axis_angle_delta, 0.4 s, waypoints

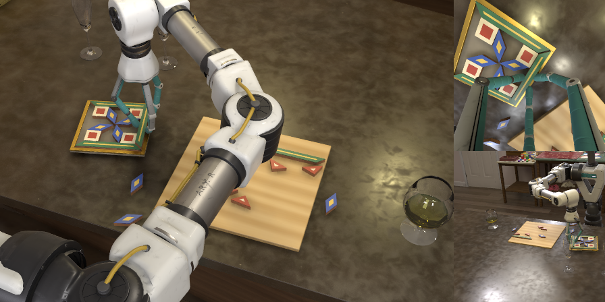R 629 73 853, 0 0 -100, 34 -94 0, 21, tips 0 -17 200, 14 8 200, -15 8 199. Base. Camera -238 -502 1820, 64 28 -72, 40 -92 0

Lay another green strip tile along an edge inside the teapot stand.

position: 0.0 0.1 -0.2; gripper: 0.6; thumb: 0.0 0.6 -0.2; index: -0.3 -0.5 -0.1; middle: 0.2 -0.3 -0.1
base: 0.0 0.0 0.0
